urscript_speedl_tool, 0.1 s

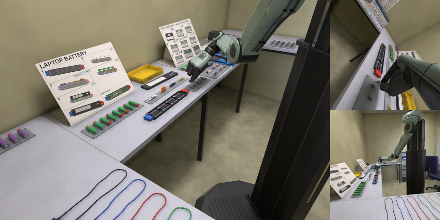R 149 513 1136, -35 93 13, -70 -16 -70, 0, tips 19 47 149, 23 61 150, 8 52 80, -13 49 72. Base. Camera 1334, -1 54 84, 100 2 0

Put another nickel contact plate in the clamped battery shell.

speedl(in_tool([0.040, 0.238, 0.020, -0.05, 0.01, -0.01]), a=5)
rq_move(255)
set_thumb([0.000, 0.000, 0.000])
set_index([0.000, 0.000, 0.000])
set_middle([0.000, 0.000, 0.000])
set_ring([0.000, 0.000, 0.000])
set_base([0.000, 0.000, 0.00])
